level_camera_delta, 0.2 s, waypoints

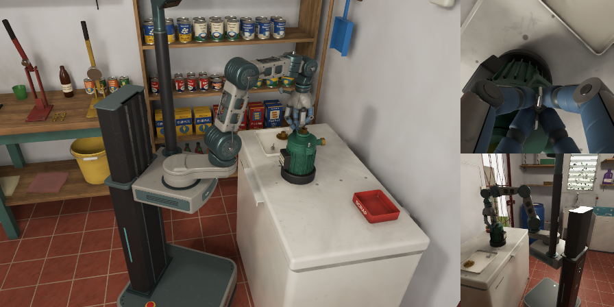R 291 712 1323, -1 100 -1, 99 1 11, 12, tips 0 -16 158, 17 0 157, 0 15 157, -14 0 156. Base. Camera 927, 0 54 84, 100 -1 0

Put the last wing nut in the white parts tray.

R500492502501501499488t500512494i485497492m499488494r514497492 B500500500
